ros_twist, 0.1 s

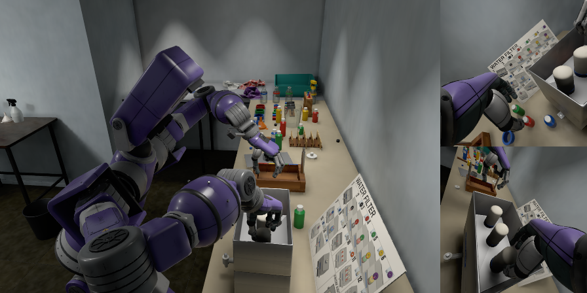R 439 -92 266, 1 0 -100, 64 77 0, 45, tips 15 17 124, 24 77 125, 6 77 125, -10 41 63. L 438 200 274, 0 1 -100, -99 17 0, 45, tips 15 -16 124, 24 -77 125, 6 -77 126, -10 -40 66. Base. Camera 460 -735 818, -17 89 -43, 98 17 -4

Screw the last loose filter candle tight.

right_twist: {linear: {x: 0.001, y: 0.003, z: 0.002}, angular: {x: -0.02, y: -0.01, z: 1.77}}
right_gripper: {position: 0.045}
right_thumb: {thumb_x: 0.000, thumb_y: 0.000, thumb_z: 0.000}
right_index: {index_x: 0.000, index_y: 0.000, index_z: 0.000}
right_middle: {middle_x: 0.000, middle_y: 0.000, middle_z: 0.000}
right_ring: {ring_x: 0.000, ring_y: -0.004, ring_z: 0.012}
left_twist: {linear: {x: 0.000, y: 0.000, z: 0.000}, angular: {x: 0.00, y: 0.00, z: 0.00}}
left_gripper: {position: 0.045}
left_thumb: {thumb_x: 0.000, thumb_y: 0.000, thumb_z: 0.000}
left_index: {index_x: 0.000, index_y: 0.000, index_z: 0.000}
left_middle: {middle_x: 0.000, middle_y: 0.000, middle_z: 0.000}
left_ring: {ring_x: 0.000, ring_y: 0.000, ring_z: 0.000}
cmd_vel: {linear: {x: 0.000, y: 0.000}, angular: {z: 0.00}}
